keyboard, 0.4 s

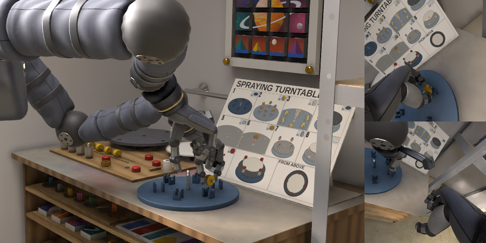R 26 310 1172, 0 100 0, 90 0 44, 36, tips 15 12 124, 15 81 125, 6 44 74, -10 40 66, -21 39 60. L 69 398 1385, 0 100 0, -76 0 -65, 11, tips 15 -30 124, 16 -66 125, 6 -45 62, -10 -43 56, -22 -41 51. Base. Camera 461, 0 18 98, 100 -1 0

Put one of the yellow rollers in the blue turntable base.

L> a1 f17 w1 x11 thumb 1 1 -1
